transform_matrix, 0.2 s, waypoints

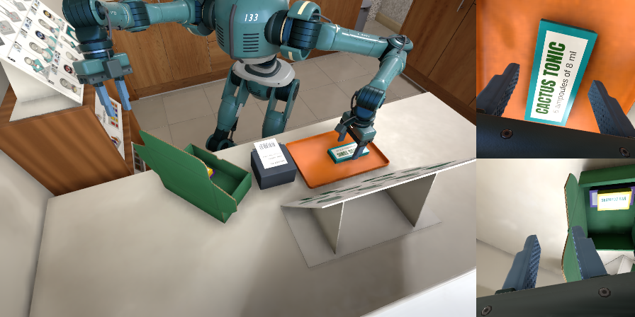R 636 -27 315, 27 25 -93, -96 3 -28, 36. L 220 496 44, 0 -1 -100, -66 -75 1, 76. Base. Camera 895 500 717, -52 -36 -78, -52 85 -4
right matrix: 0.044 -0.961 0.274 0.636 -0.968 0.027 0.250 -0.027 -0.248 -0.276 -0.928 0.315; gripper: 0.036
left matrix: 0.747 -0.665 -0.001 0.220 -0.664 -0.747 -0.007 0.496 0.003 0.006 -1.000 0.044; gripper: 0.076
base: 0.000 0.000 0.000

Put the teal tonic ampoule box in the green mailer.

right matrix: 0.044 -0.961 0.274 0.636 -0.968 0.027 0.251 -0.027 -0.248 -0.277 -0.928 0.315
left matrix: 0.747 -0.664 -0.001 0.220 -0.664 -0.747 -0.005 0.496 0.002 0.005 -1.000 0.027
